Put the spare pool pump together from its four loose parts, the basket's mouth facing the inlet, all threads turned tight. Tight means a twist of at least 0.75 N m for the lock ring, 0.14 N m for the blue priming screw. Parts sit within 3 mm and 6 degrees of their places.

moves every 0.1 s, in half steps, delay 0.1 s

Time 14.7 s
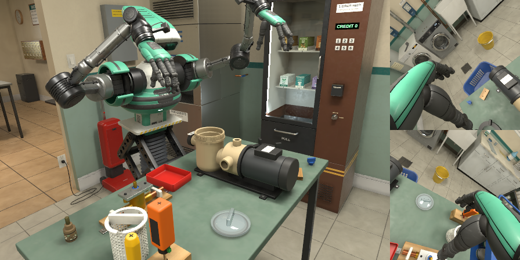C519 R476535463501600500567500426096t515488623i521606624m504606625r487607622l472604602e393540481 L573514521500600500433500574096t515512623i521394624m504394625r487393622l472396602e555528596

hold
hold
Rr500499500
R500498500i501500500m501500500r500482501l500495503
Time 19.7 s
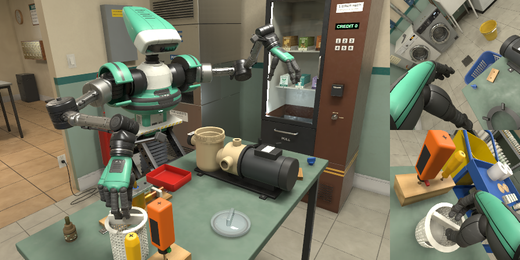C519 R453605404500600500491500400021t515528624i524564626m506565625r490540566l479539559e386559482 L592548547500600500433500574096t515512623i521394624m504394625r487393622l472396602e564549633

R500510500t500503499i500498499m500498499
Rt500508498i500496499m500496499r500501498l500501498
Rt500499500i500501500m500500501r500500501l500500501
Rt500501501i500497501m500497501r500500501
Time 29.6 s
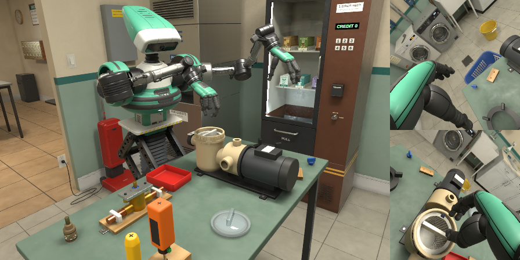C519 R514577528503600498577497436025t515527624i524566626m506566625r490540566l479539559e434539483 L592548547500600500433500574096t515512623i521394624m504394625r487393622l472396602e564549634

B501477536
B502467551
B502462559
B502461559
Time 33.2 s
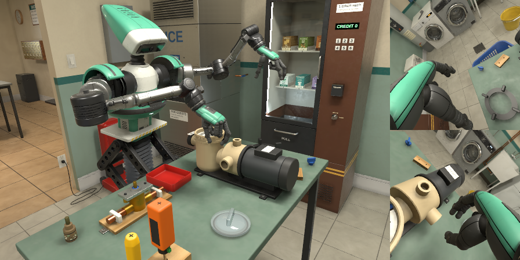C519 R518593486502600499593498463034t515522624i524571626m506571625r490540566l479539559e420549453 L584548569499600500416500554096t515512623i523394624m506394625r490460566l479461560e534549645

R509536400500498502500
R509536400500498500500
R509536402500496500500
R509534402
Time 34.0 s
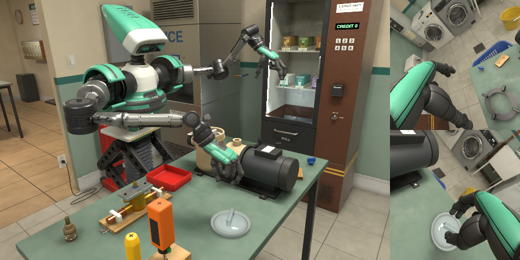C519 R522609443500600500594500467034t515522624i524571626m506571625r490540566l479539559e414554453 L584548569500600500416500554096t515512623i523394624m506394625r490460566l479461560e534549645

R504560450
R502554478
R500538494
R500518502
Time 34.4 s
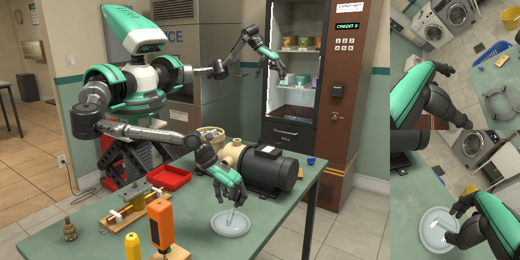C519 R523621433500600500595500467034t515522624i524571626m506571625r490540566l479539559e417558453 L584548569500600500416500554096t515512623i523394624m506394625r490460566l479461560e534549645

hold
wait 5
R500498500
hold
hold
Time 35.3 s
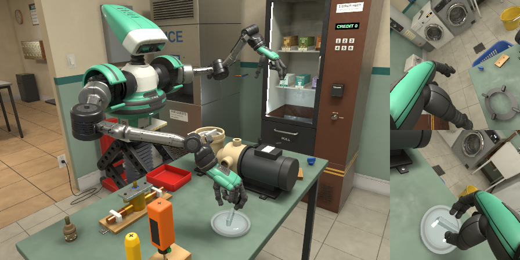C519 R523622434500600500594500467034t515522624i524571626m506571625r490540566l479539559e417559454 L584548569499600500416500554096t515512623i523394624m506394625r490460566l479461560e534549645

R505504492
R505512486t500503500i500497500m500497500
R503522490t500506500i500494500m500495500e508504503
R500530496m500495500e508504503
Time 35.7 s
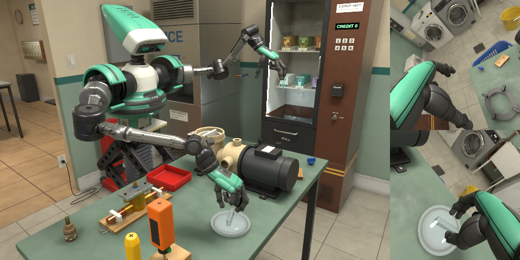C519 R524624432500600500594500467031t515524624i524569626m506570625r490540566l479539559e418560454 L584548569500600500416500554096t515512623i523394624m506394625r490460566l479461560e534549645

R500530500t500501500i500499500m500499500
R500526500t501506499i499496499m500497499r500500499
R500514500t500501500i500499500m500498500r500500501
Rt501504499i500497499m500498499r500501500
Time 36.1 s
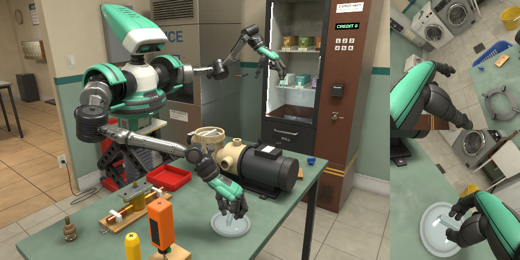C519 R524630432500600500594500467020t515530624i524564625m506565625r490540565l479539559e420561454 L584548569500600500416500554096t515512623i523394624m506394625r490460566l479461560e534549645

Rt501509498i499495499m500495499r500501498l500501498
Rt500501500i500498500m500498500r500500501l500500501
Rt499500501i500498501m500497501r500500501l500500501
Rt499495501i501498501m500497501
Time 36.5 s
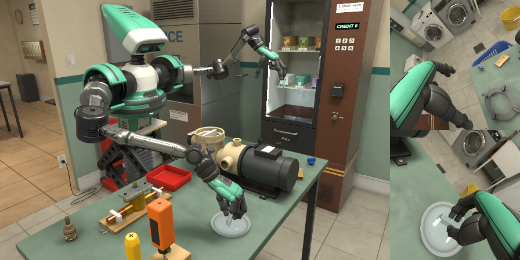C519 R524630432500600500594500467013t516534623i523561625m506562624r490540566l479539559e420561455 L584548569500600500416500554096t515512623i523394624m506394625r490460566l479461560e534549645

Ri500496500m500496500
Ri500494500m500495500
Ri500494500m500495500
Ri500494500m500495500
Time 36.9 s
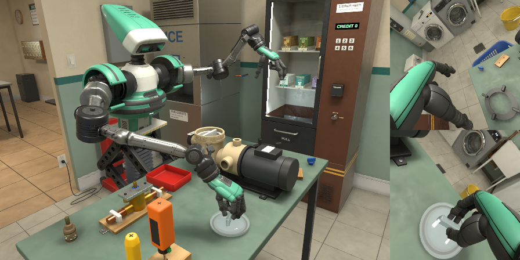C519 R524630432500600500594500467013t515530624i524558626m506558625r490541566l479539560e420561455 L584548569499600500416500554096t515512623i523394624m506394625r490460566l479461560e534549645

Ri500495499m500495500
Rt501505499i499497499m500499499
Rt502514497i498495498m499497498r500500498l500500498
Rt502522494i498492497m499494496r500500497l501500497
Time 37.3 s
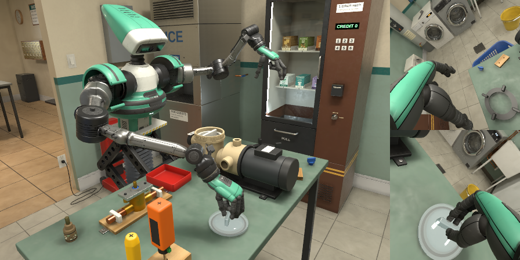C519 R524630432500600500594500467009t515529624i524553626m506554625r490541566l479539559e420561455 L584548569500600500416500554096t515512623i523394624m506394625r490460566l479461560e534549645

Rt502522493i498490496m499491495r500500497
Rt502522493i497488495m500489495r500500497l501501497
Rr500500497
Rr500500497l500500498
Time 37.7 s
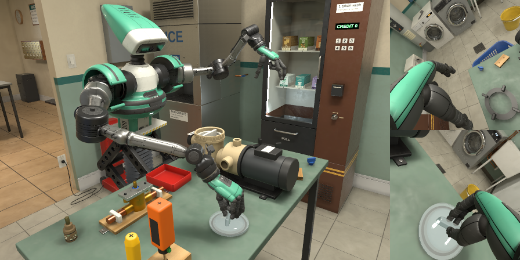C519 R524630432500600500594500467007t515532624i524553626m507554625r490540562l479540556e420561455 L584548569500600500416500554096t515512623i523394624m506394625r490460566l479461560e534549645

Rr500500497l500500498
hold
R500496500r500501497l500501498
R500482500
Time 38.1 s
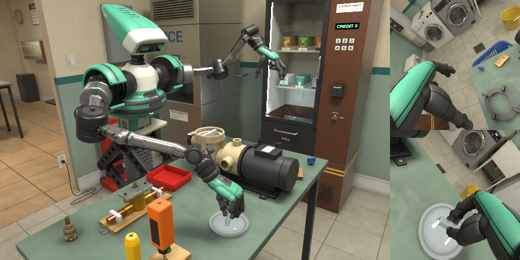C519 R524630432500600500594500467007t515532624i524553626m508554625r490540559l479540553e420561454 L584548569500600500416500554096t515512623i523394624m506394625r490460566l479461560e534549645

R500460504500502500500
R497438520500504500500t503522492r500501499l500501499
R495424538500506500500
R494418554500508500500
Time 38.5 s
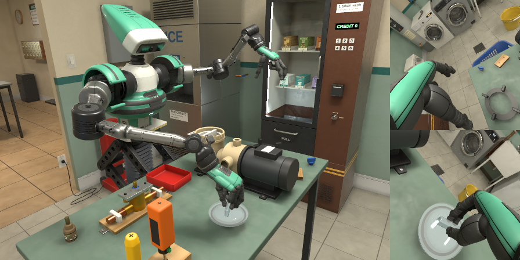C519 R523620434500600500594500465007t515532624i524553626m508554625r490542557l478541551e418559454 L584548569499600500416500554096t515512623i523394624m506394625r490460566l479461560e534549645

R491422568500510500500m497489494r499501499
R491430576500510500500
R490438581500510502500
R490444587500510502500
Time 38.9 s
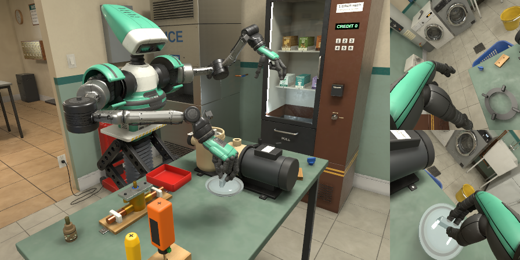C519 R522606447501600499591499459007t515532624i524553626m506554625r490543556l478542551e414553453 L584548569499600500416500554096t515512623i523394624m506394625r490460566l479461560e534549645

R489450591502510500500
R489452593502510500500
R489452593500510502500e524476502
R489452593500510502500
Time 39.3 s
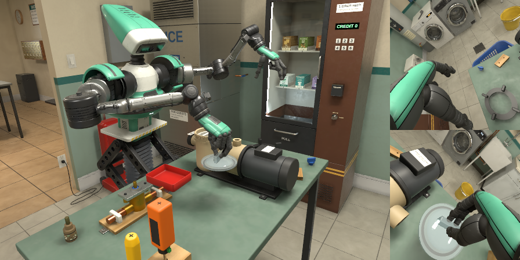C519 R519593469501600500587499451007t515532624i524553626m505553625r490543556l478542551e415550453 L584548569499600500416500554096t515512623i523394624m506394625r490460566l479461560e534549645

R489454593500510502500
R489458595502510500500
R489462597502510500500
R489470597500510502500
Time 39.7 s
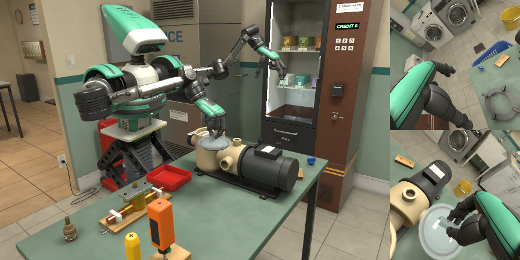C519 R517585487501600500584499445007t515532624i524553626m505553625r490543556l478542551e424545454 L584548569499600500416500554096t515512623i523394624m506394625r490460566l479461560e534549645

R489478599500510502500
R489484595500510500500
R490488587500508500500
R491492566500506500500
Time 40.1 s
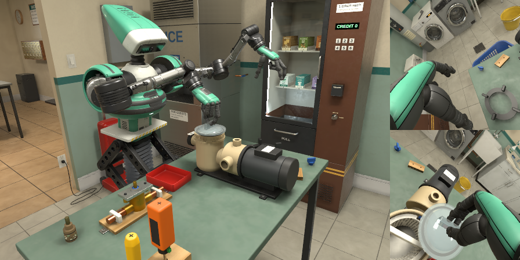C519 R514580511500600499579499438007t515532624i524553626m505553625r490543556l478542551e438541459 L584548569499600500416500554096t515512623i523394624m506394625r490460566l479461560e534549645

R493494542t502522492i498489496m500490495
R497498520
R500498506502500502500
R500500500
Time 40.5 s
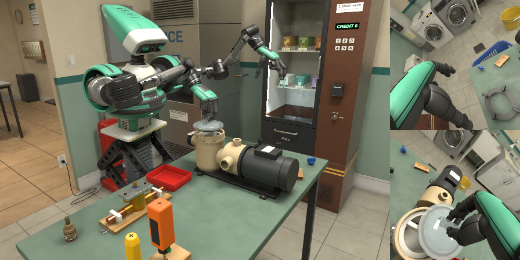C519 R513579519500600499577499437007t514532624i525553626m505554626r490543556l478542551e445539464 L584548569500600500416500554096t515512623i523394624m506394625r490460566l479461560e534549645

hold
hold
hold
R501500516498502498500
R504502530496504496500e525480520
